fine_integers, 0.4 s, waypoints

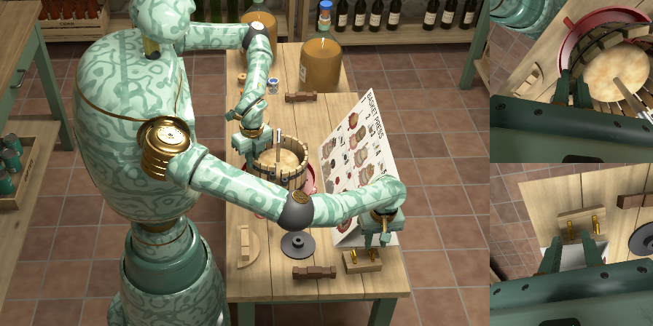R 581 -312 110, 0 1 -100, -100 6 0, 32. L 301 -3 178, 1 0 -100, 92 39 1, 8. Base. Camera 69 -1198 1366, 12 70 -70, 98 -18 -1
58076,-31192,11024,-21522,22803,33,3156,30062,-252,17757,17382,26120,114,824,0,0,0

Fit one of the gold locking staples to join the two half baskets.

58467,-30122,8016,-21476,22851,43,3156,30796,-495,16130,17388,26121,171,0,1,0,0
